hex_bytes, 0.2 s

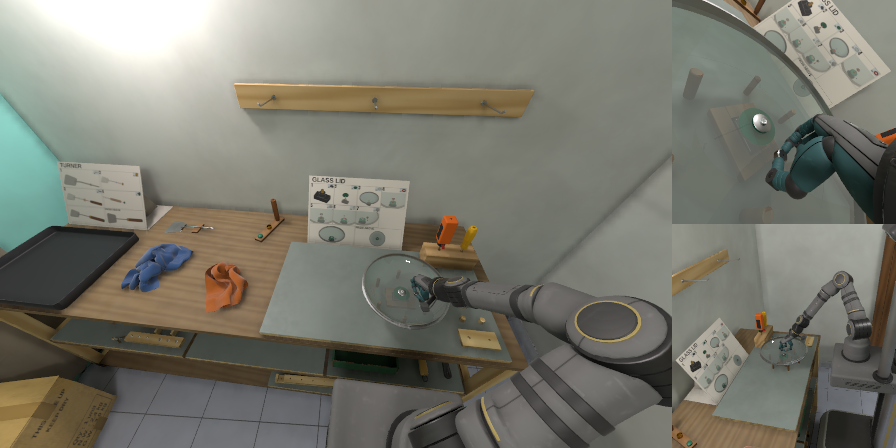R 276 689 413, -1 100 3, -24 -3 97, 4, tips 16 27 90, 15 49 91, 5 38 52. Base. Camera 746, 0 67 75, 100 0 0

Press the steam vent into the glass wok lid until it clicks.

800800800800800800FB57FF7438507D88A9854800800800800800800
